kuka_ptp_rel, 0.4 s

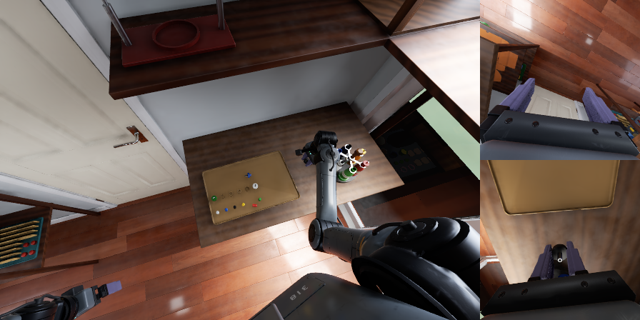R joints 2 1 43 93 -6 -95 61, 344 -512 129, 0 1 -100, 99 -15 0, 27. L joints 11 85 -35 119 -71 -16 119, 301 438 252, 0 0 -100, 0 100 0, 94. Torso joints 772. Base. Head -31 66. Camera 211 -31 943, 35 -22 -91, -52 -85 0

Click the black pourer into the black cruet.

R: PTP_REL {A1 5.40, A2 7.89, A3 8.65, A4 -8.11, A5 2.37, A6 -1.36, A7 -2.34}
R: GRIP(0.2)
